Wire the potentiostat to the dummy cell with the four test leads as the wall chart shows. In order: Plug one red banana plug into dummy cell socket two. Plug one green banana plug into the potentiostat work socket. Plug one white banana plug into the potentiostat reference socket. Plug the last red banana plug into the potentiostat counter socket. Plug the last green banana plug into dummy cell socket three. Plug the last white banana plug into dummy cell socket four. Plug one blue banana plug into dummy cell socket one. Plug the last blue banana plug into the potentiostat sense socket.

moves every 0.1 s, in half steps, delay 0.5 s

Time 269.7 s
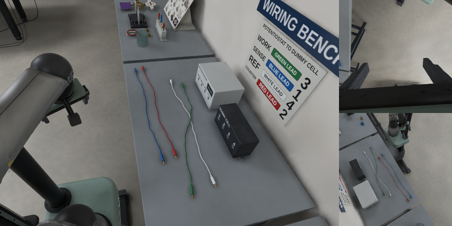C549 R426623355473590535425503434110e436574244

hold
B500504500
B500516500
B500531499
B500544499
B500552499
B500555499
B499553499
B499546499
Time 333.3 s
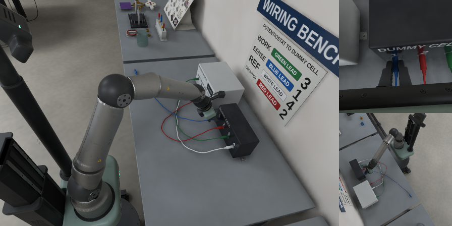C549 R567690410557581513522501403011e466602356

R500500500500500500516
hold
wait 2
R496494501
R487480503500500497500
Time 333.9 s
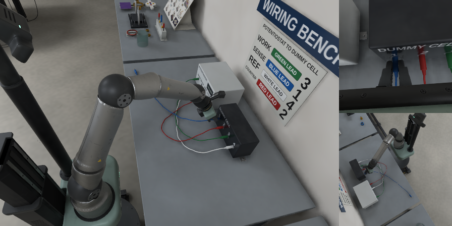C549 R567690410556581513522501403011e466602356

R471466512500496497500
R445462529500488497500
R426464549500478497500
R409470566499470498500
R404478575502466499500
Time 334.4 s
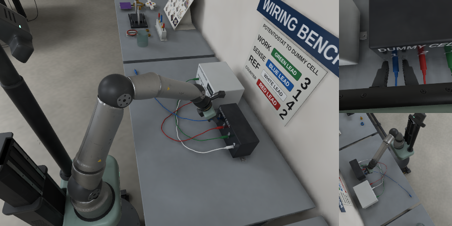C549 R566689410556581513522501403027e466602356

R401484581502462499500
R403490584502460499500
R403494587502458499500
R403498587502456499500
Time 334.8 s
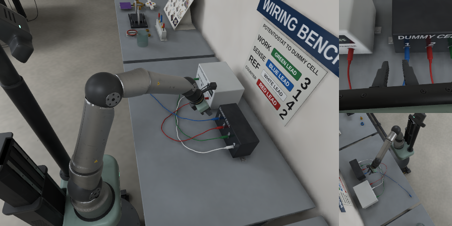C549 R555681416557580519532500405027e458598352

R402500585503454497500
R403502587503454497500
R403504587503454500500
R403508589503454500500
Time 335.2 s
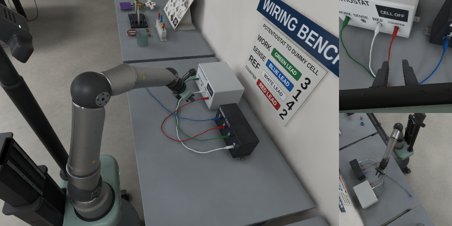C549 R533677434550579535557500418027e452595348

R403508587504454499500
R403510587504456499500
R406512587503458500500
R406516590503458500500
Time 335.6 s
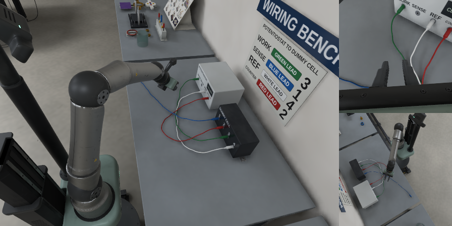C549 R511677453537578551582499442027e451596350

R409520587503460500500
R415522582503464500500
R427524571503470500500
R442524558503478500500
